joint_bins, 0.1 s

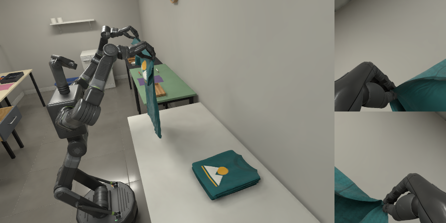R joints 134 53 -84 95 -111 61 -137, 522 -238 1551, 73 11 -67, 67 10 74, 0, tips 16 37 125, 21 50 126, 8 49 126, -11 42 119, -28 49 109. L joints 122 50 -63 89 68 -68 32, 518 248 1577, 73 -15 -67, -66 13 -74, 0, tips 15 -41 125, 22 -51 126, 4 -49 126, -12 -47 122, -28 -49 109. Torso joints 386. Base. Camera 317 -1280 1817, 21 84 -50, 96 -28 -7

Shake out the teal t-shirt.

128 128 128 128 128 128 128 0 128 128 128 128 128 128 128 128 128 128 128 128 128 128 128 128 128 128 128 128 128 128 0 128 128 128 128 128 128 128 128 128 128 128 128 128 128 128 128 128 128 128
